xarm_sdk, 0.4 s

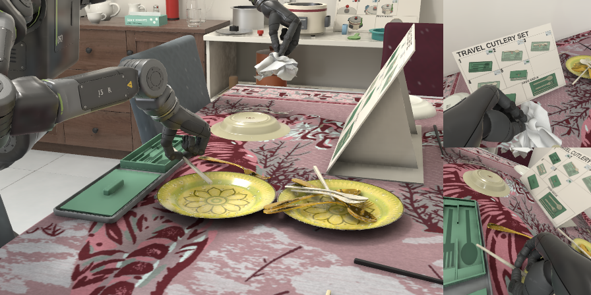R 367 -188 793, -10 15 -98, 85 53 0, 0, tips 18 37 106, 19 53 108, 7 44 64, -10 42 57, -22 41 52. L 579 153 954, -13 -40 -91, -95 31 0, 0, tips 15 -41 125, 24 -50 126, 3 -46 125, -10 -43 56, -22 -42 51. Base. Camera 479 -1302 1197, -3 95 -32, 100 3 -1
right.set_servo_cartesian([366.5, -188.4, 793.4, 179.9, -10.5, 122.3])
right.set_gripper_position(0)
right.move_thumb(17.9, 37.1, 106.5)
right.move_index(19.3, 53.4, 108.0)
right.move_middle(6.6, 44.3, 64.5)
right.move_ring(-10.5, 41.6, 57.4)
right.move_little(-21.8, 41.2, 52.2)
left.set_servo_cartesian([579.3, 153.1, 953.6, -180.0, -25.1, -107.8])
left.set_gripper_position(0)
left.move_thumb(14.9, -40.8, 125.0)
left.move_index(24.4, -50.1, 125.7)
left.move_middle(3.0, -46.2, 125.2)
left.move_ring(-10.4, -42.6, 56.1)
left.move_little(-21.9, -42.0, 50.9)
base.move(0.0, 0.0, 0.0)

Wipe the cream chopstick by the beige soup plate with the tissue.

right.set_servo_cartesian([364.8, -189.0, 779.8, 180.3, -11.1, 121.7])
right.move_thumb(18.5, 40.9, 104.9)
right.move_index(19.9, 49.5, 105.8)
right.move_middle(6.6, 44.5, 65.2)
right.move_ring(-10.6, 41.8, 57.2)
right.move_little(-21.4, 41.2, 52.1)
left.set_servo_cartesian([579.4, 153.1, 953.6, -180.0, -25.1, -107.8])
left.move_thumb(17.2, -60.3, 117.5)
left.move_index(21.2, -41.2, 122.2)
left.move_middle(4.8, -39.2, 121.0)
left.move_ring(-10.1, -42.2, 56.2)
left.move_little(-21.4, -41.7, 50.4)
base.move(0.0, -0.1, 0.0)
